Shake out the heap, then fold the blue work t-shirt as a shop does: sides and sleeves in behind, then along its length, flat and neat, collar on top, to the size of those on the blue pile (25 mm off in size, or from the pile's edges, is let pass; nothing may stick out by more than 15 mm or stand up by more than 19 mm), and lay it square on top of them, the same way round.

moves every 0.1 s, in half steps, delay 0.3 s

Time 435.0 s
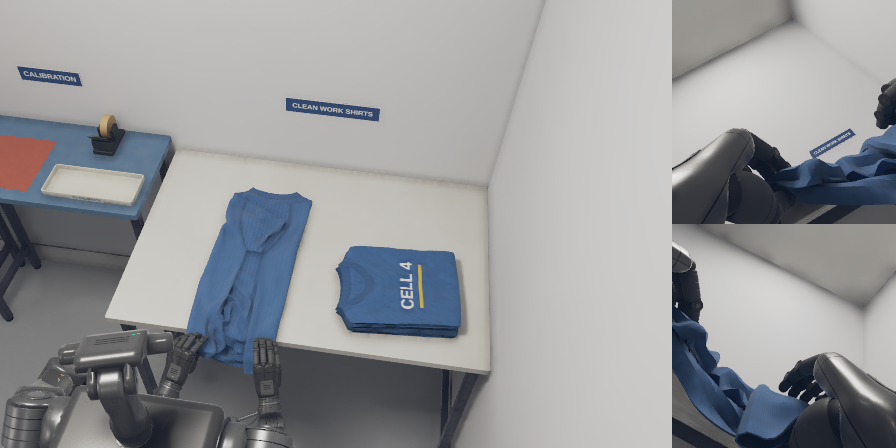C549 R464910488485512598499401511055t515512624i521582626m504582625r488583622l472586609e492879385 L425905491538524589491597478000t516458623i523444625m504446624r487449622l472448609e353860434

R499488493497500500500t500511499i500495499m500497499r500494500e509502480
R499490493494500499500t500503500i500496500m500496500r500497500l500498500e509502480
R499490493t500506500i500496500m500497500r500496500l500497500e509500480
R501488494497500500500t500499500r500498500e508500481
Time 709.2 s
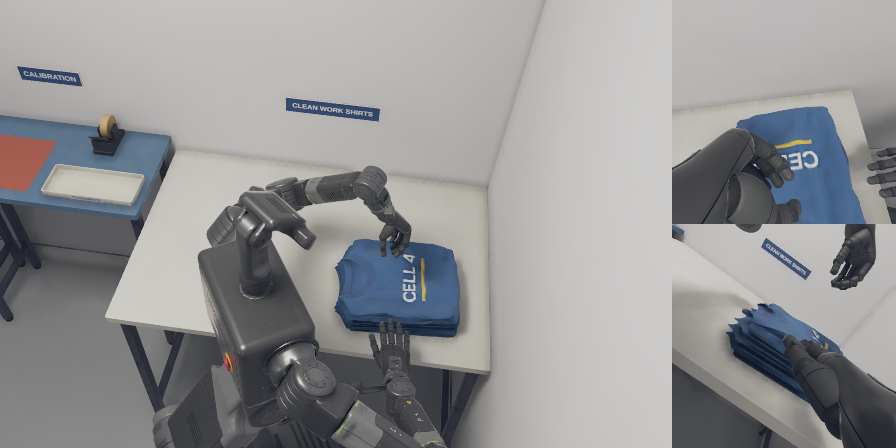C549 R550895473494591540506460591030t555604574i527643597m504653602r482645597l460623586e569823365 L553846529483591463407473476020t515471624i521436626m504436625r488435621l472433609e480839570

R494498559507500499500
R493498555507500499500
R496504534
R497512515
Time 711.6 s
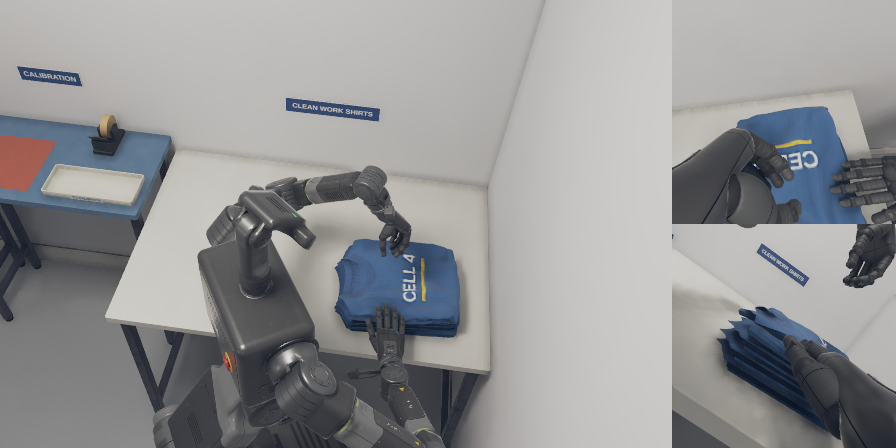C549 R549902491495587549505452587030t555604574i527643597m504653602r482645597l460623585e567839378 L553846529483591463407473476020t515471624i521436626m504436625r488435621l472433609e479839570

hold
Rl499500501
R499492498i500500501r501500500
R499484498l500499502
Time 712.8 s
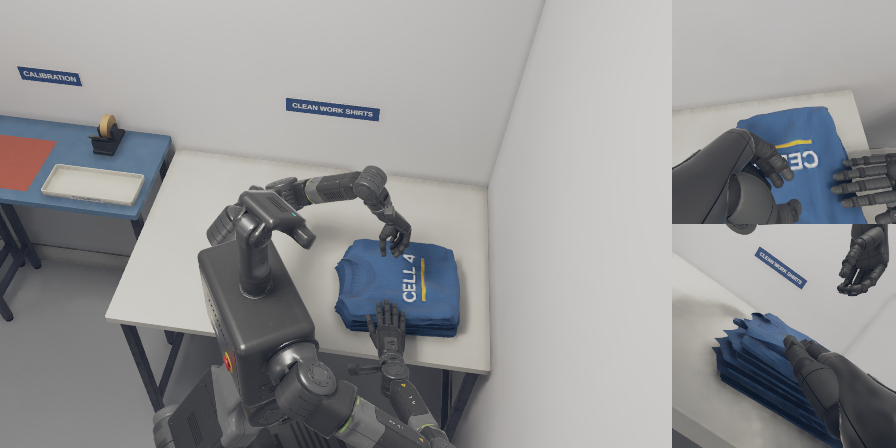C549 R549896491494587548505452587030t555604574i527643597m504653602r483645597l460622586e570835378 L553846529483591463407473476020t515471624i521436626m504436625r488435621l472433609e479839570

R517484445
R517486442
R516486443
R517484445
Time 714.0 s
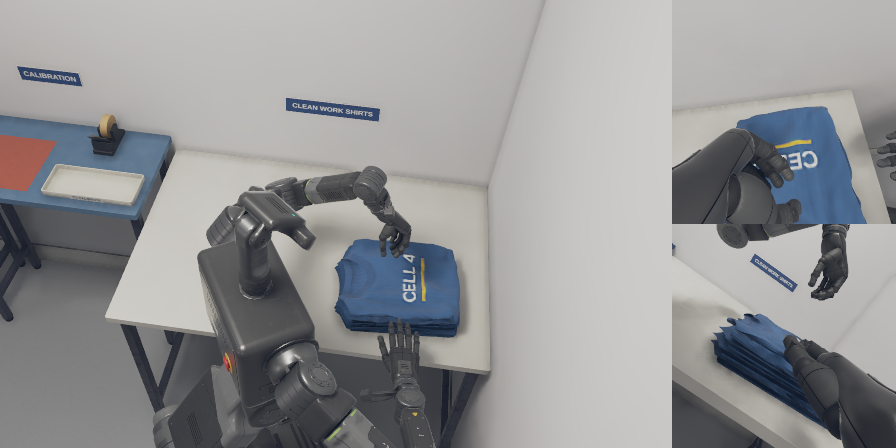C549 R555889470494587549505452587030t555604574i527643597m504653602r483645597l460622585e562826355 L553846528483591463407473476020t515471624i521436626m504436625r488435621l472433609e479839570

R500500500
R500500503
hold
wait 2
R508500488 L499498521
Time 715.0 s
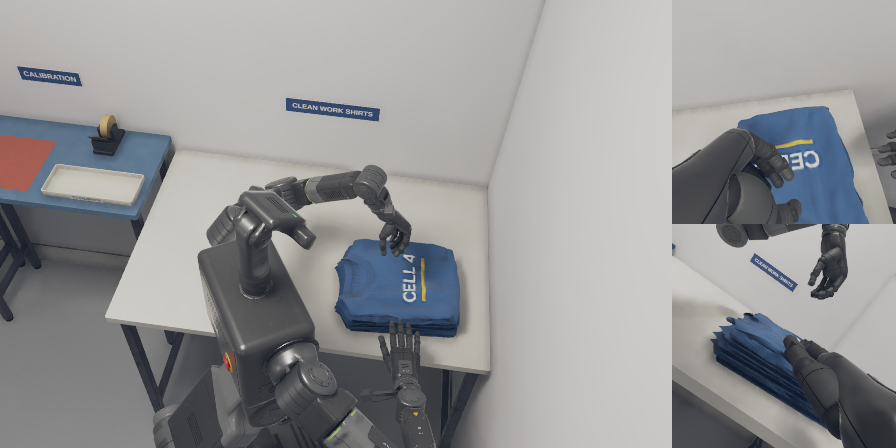C549 R556889470494587548505452587030t555604574i527643597m504653602r483645597l460622585e562826355 L553846529483591463407473476020t515471624i521436626m504436625r488435621l472433609e479839571

R524502473 L499498552
R516500482 L499498534
L499498514
hold
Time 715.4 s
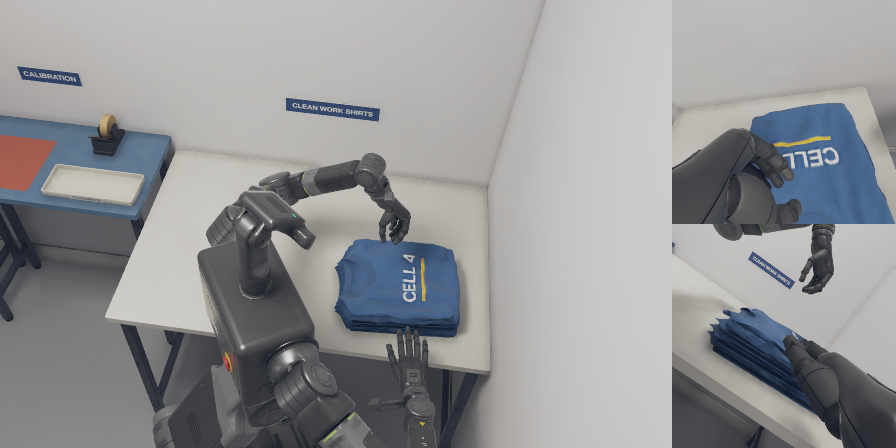C549 R561890464494587548505452587030t555604574i527643597m504653602r483645597l460622585e557826350 L553846540482591463407473476020t515471624i521436626m504436625r488435621l472433609e475837573

L498498501
hold
R499490498 L499498511t500501500i500499500m500499500r500499500l500499500
R497474497 L499498534
R498460494 L500498554t500502500i500497500m500498500r500498500l500498500
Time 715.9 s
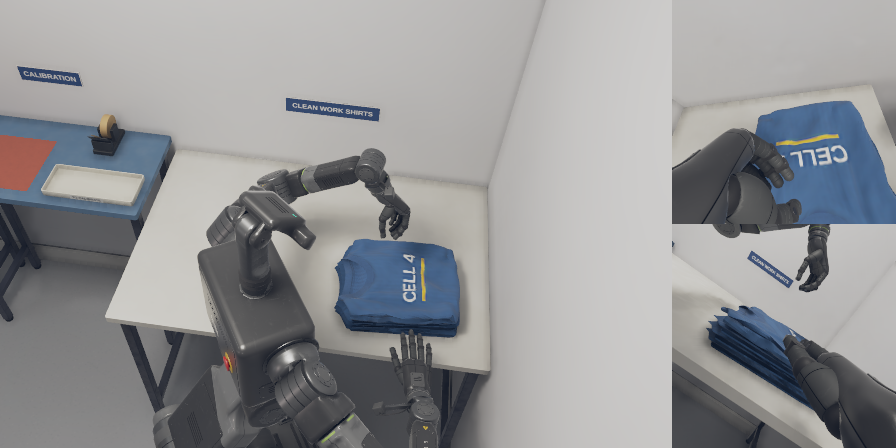C549 R563890462494587548505452587030t555604574i527643597m504653602r483645597l460622585e556826349 L553846545482591464407472476020t515471624i521436626m504436625r488435621l472433609e474836574

R499452493 L499498562499500498500t500502500i500498500m500498500r500498500
R499452493 L499498562t500503500i500497500m500497500r500497500l500498500
R499452493 L499498562
R499452493 L499498562t500502500i500498500m500498500r500498500l500497500
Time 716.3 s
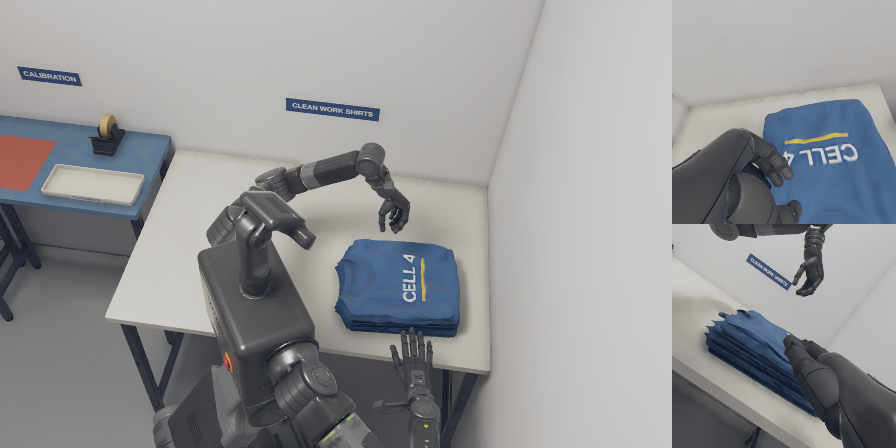C549 R563886461494587548505452587030t555604574i527643597m504653602r483645597l460622585e556823348 L553846550482591464407472476022t515472624i521435626m504435625r488434621l472432609e473835575

R499452493 L499498562
R498462494e496476488 L499500550m500499500r500499500
R499478496e494492492 L499498527
Re496500495
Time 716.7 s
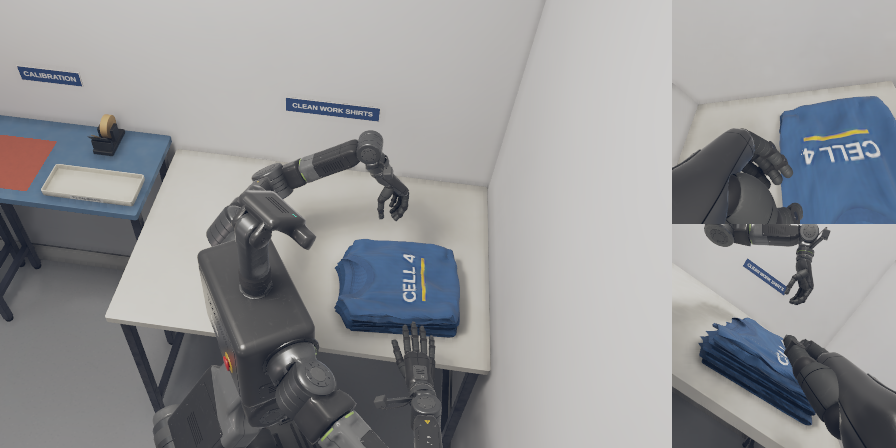C549 R563876460495587548505452587030t555604574i527643597m504653602r483645597l460622585e557815346 L554846563482591463407472476028t515475624i521431626m504431625r488431621l472429609e470833576

hold
hold
hold
hold
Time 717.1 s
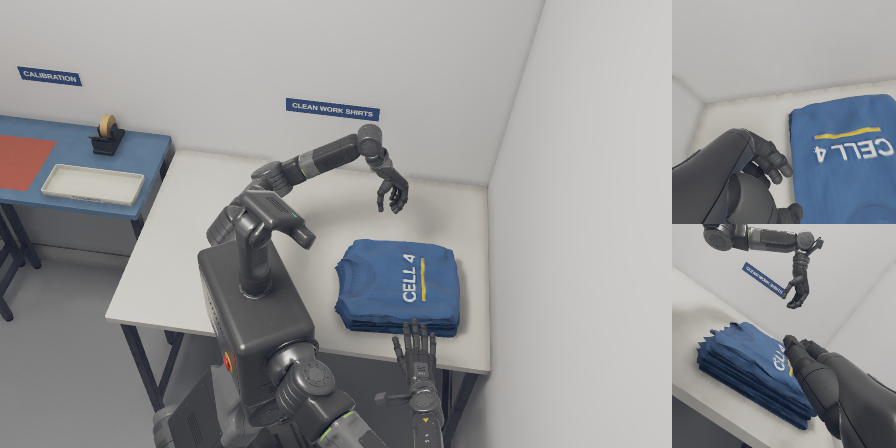C549 R563873459494587548505452588030t555604574i527643597m504653602r483645597l460622585e557812344 L554846568483591463407473476029t515475624i521431626m504431625r488430621l472428609e470831577

hold
hold
L500500497
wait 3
R497490503497506500500 L496498511t500503500i500498500m500498500r500498500l500498500
R497480500496510501500 L495498522t500506500i500495500m500495500r500495500l500495500
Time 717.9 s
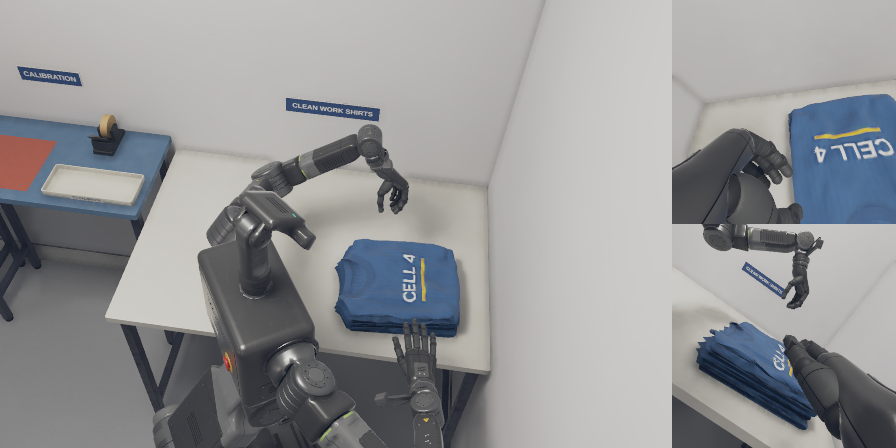C549 R563873459494587548505452587030t555604574i527643597m504653602r483645597l460622585e557812344 L554846568483591463407473476029t515475624i521431626m504431625r488430621l472428609e470831577

R496470501494514499500 L494496531i500495500
R497470497493516501500 L495498532t501501500i500499500m500499500r500499500l500499500
R499464496492518499500e522414524 L493498536t501505500i500495500m500495500r500496500l500496500e498498501
R502460493489522499500e509428514 L491498543t500506500i500494500m500494500r500494500l500495500e497490505
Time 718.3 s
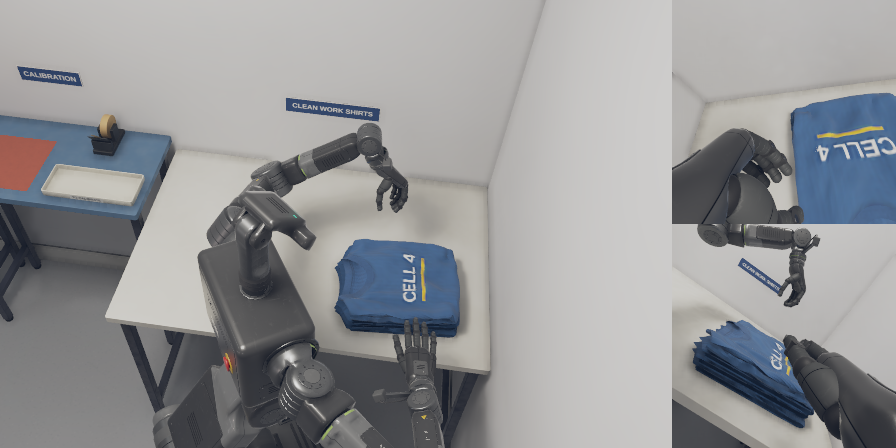C549 R563871459496588547509453588030t555604574i527643597m504653602r483645597l460622585e559808346 L553846571482591463407473476036t514479624i521428626m504428625r487427621l472425609e470831577

R499454493486524499500e498448504 L491496549t500504500i500496500m500496500r500496500l501496500
R497452493484526500500e494458499 L490496554t500507500i500494500m500494500r500493500l501494500
R495458491486524501500e494468502 L491498549t500506500i500494500m500494500r500494500l500494500
Re498480504 L493498529
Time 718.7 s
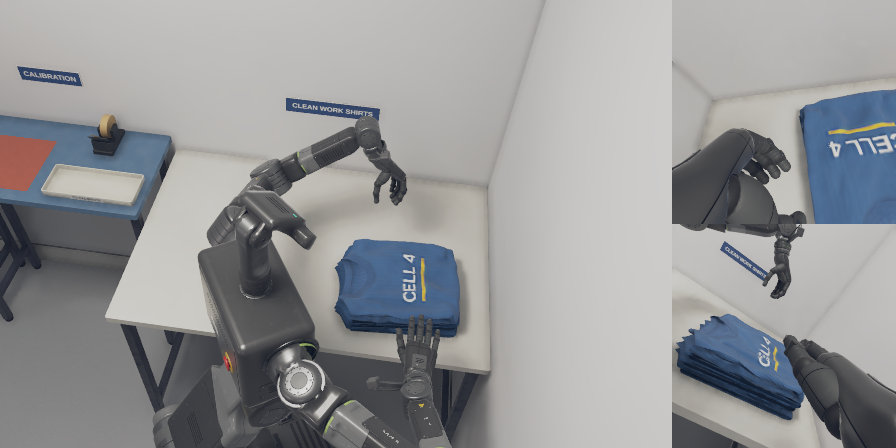C549 R563864459502591542521458588030t555604574i527643597m504653602r483645597l460622585e562793349 L552846578482591463407472476047t515484624i521422626m504422625r487422621l472420610e469830578

R497490497 L498498510
R499498498500500500500
hold
hold
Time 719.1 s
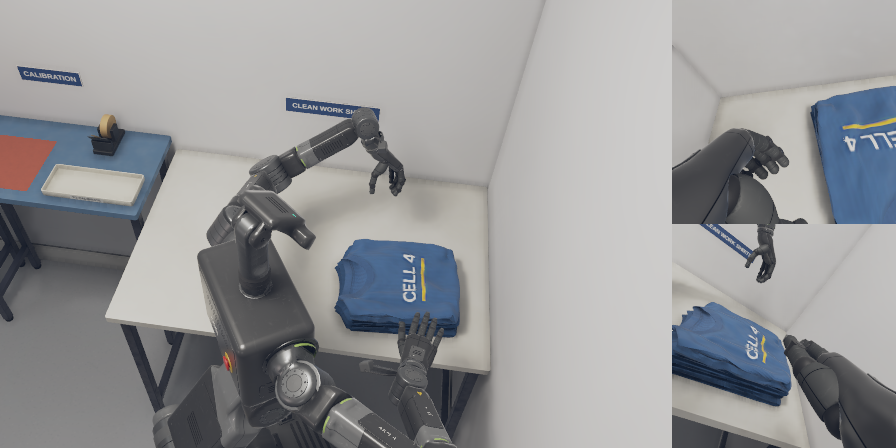C549 R563858457507594535532465588030t555604574i527643597m504653602r483645597l460622585e561787349 L551846586483591463407473476058t515490624i521417626m504416625r487416622l472414610e469828579

hold
R497514528502496499500e527518527
R493528558503492500500e548546553
R490540580503488500500e563560578
R490540583506488501500e554556580 Le500502500
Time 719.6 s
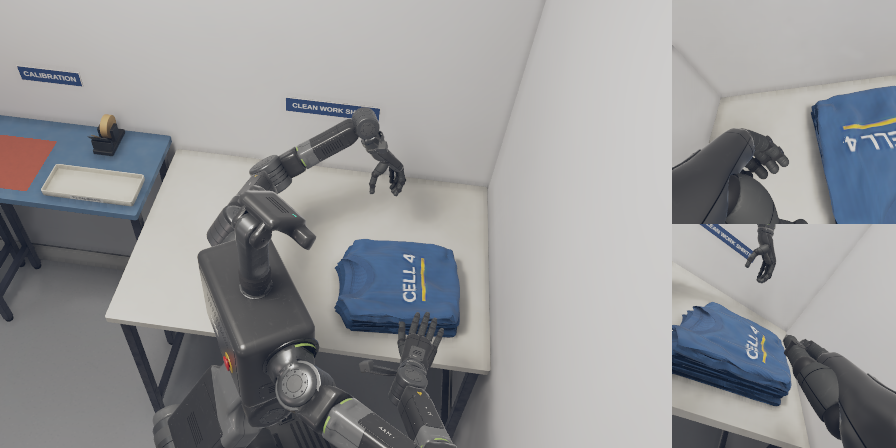C549 R563858457507594535532465588030t555604574i527643597m504653602r483645597l460622585e561786349 L551846586483591463407473476059t515490624i521416626m504416625r487415621l472413610e469828579

R491540582506488501500e548550585
R489538581506486501500e541546583
R487538580506486501500e533548582
R486540578506488501500e526552579
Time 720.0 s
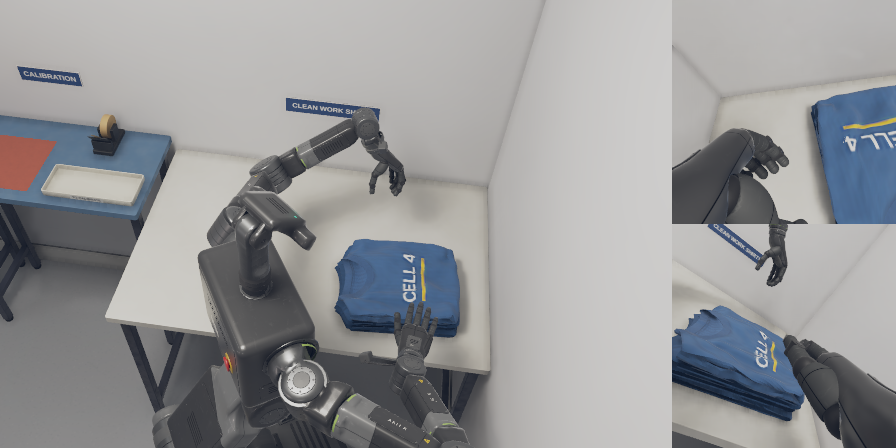C549 R562864470505593536526464589030t555604574i527643597m504653602r483645597l460622585e571795361 L551846586482591463407473476059t515490624i521416626m504416625r487415621l472413610e469828579

R489540578506488501500e520550576
R490540577506488501500e515548575
R490538577506488501500
R488538577504490499500
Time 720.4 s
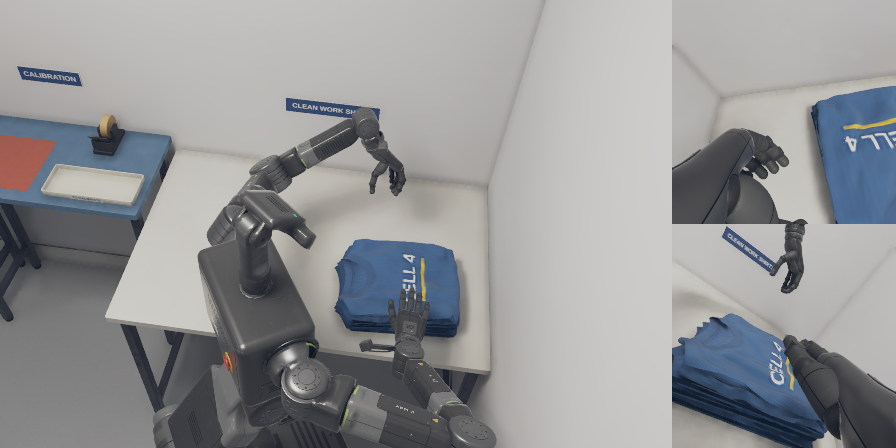C549 R560872486500592539519461590030t555604574i527643597m504653602r483645597l460622585e578804378 L551846586483591463407473476059t515490624i521416626m504416625r487415621l472413610e469828579

R489528576504492499500
R490520573
R491514572
R490514570
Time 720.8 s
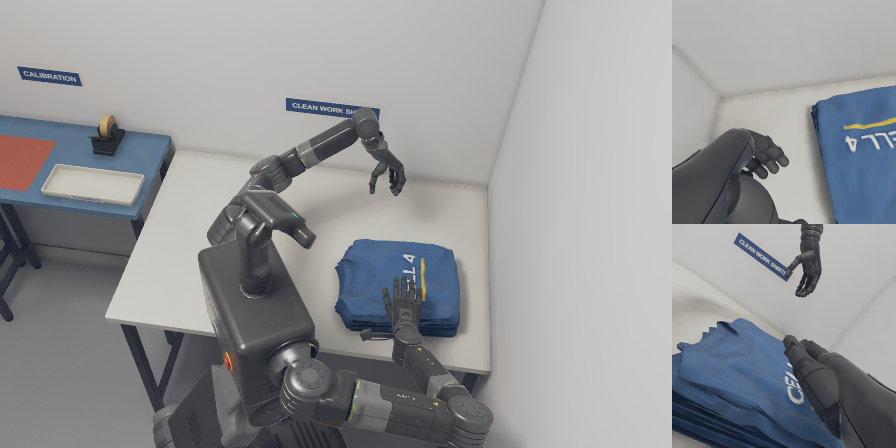C549 R558880501497591542512459590030t555604574i527643597m504653602r483645597l460622585e581813392 L551846586483591463407473476059t515490624i521416626m504416625r487415621l472413610e469828579

R491512572e492512576
R491512572e489510576
R491512572e485510574
R491512572e481514572
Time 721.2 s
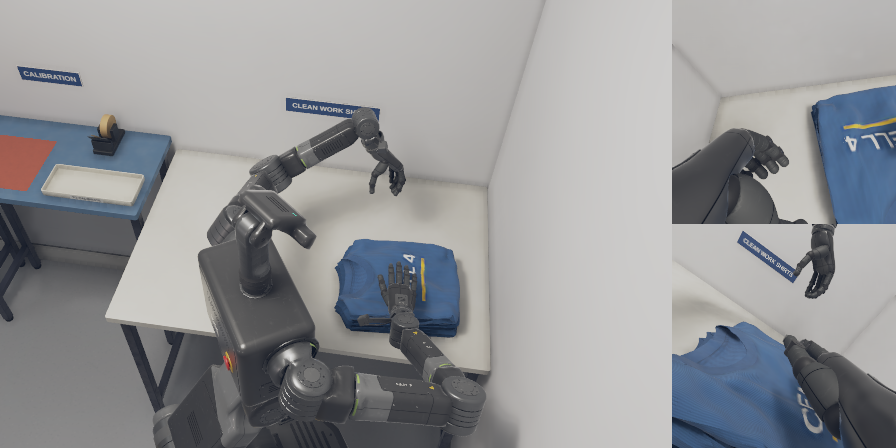C549 R556884514496590542510458590030t555604574i527643597m504653602r483645597l460622585e580818406 L551846586483591463407473476059t515490624i521416626m504416625r487415621l472413610e469828579

R490512570e478514572
R492514566
R494514543
R498514517
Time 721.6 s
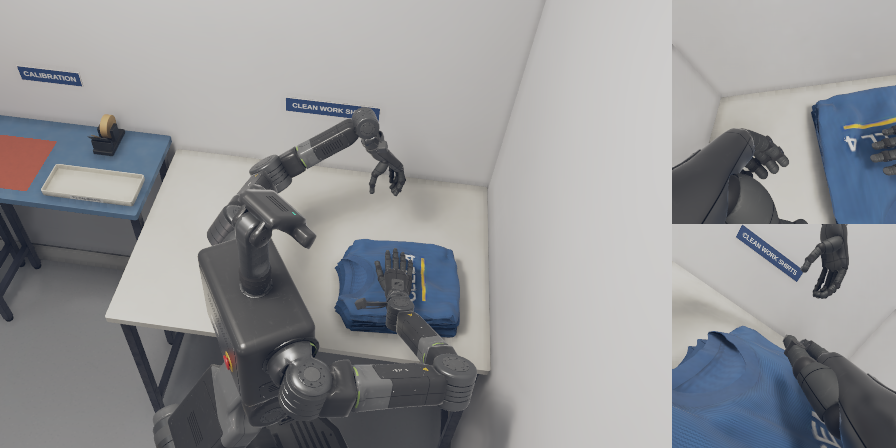C549 R555887530496590542510458590030t555604574i527643597m504653602r483645597l460622585e578820421 L551846586483591463407473476059t515490624i521416626m504416625r487415621l472413610e469828579

R499516498
R501516494
R500516497
R500516497
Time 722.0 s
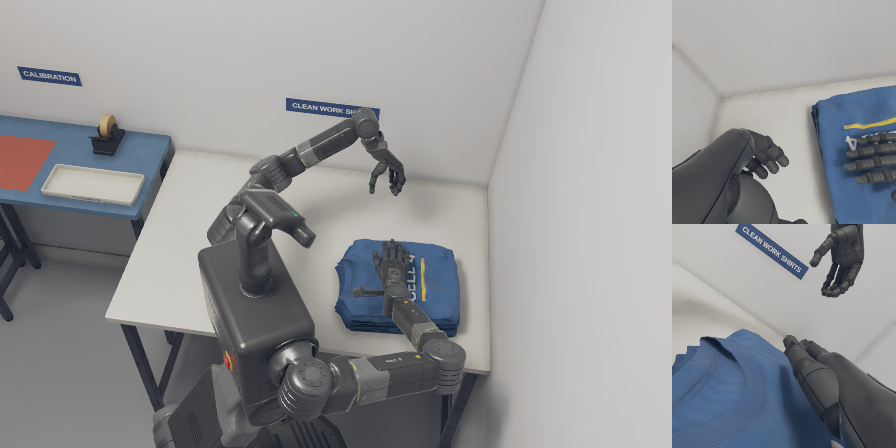C549 R553890540496590542510458590030t555604574i527643597m504653602r483645597l460622585e574822429 L551846586483591463407473476059t515490624i521416626m504416625r487415621l472413610e469828579

R499516498
R500516497
R499516498
R499516498
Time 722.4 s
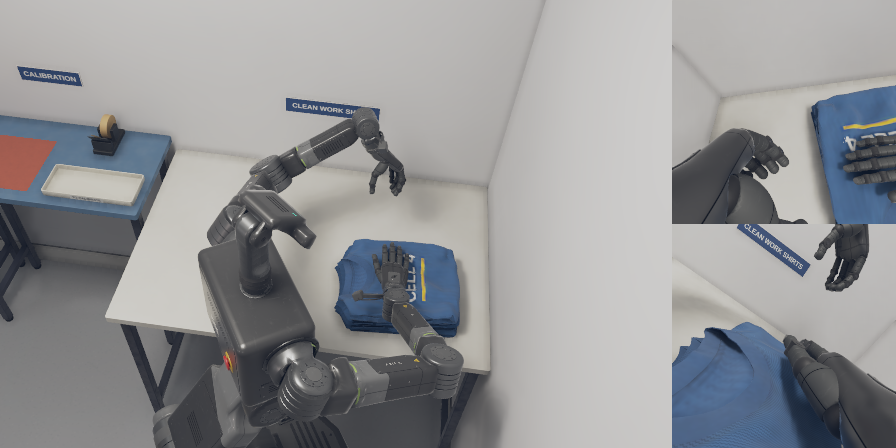C549 R554894539496590543510458590030t555604574i527643597m504653602r483645597l460622585e573826429 L551846586483591463407473476059t515490624i521416626m504416625r487415621l472413610e469828579

R499516498
R499518496
R499516496
R500516497
